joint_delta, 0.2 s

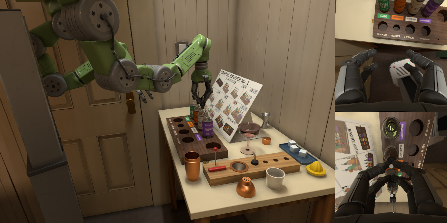R joints -18 18 44 51 60 -147 -80, 571 -40 191, 0 1 -100, -92 38 0, 2, tips 18 -8 147, 18 10 146, -18 6 146, -18 -6 146. L joints -13 -68 72 113 145 113 -132, 358 125 216, 40 -13 -91, -31 -95 0, 64, tips 18 40 146, 18 -40 146, -18 -39 146, -18 40 146. Torso joints 828. Base. Camera -66 -826 529, 46 81 -36, 85 -51 -7

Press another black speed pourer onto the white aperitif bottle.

R501507473506482525480499t500506498i500491497m500494497r500506497 L502504503494500503497501t500500500i500500500m500500500r500500500 B500500500
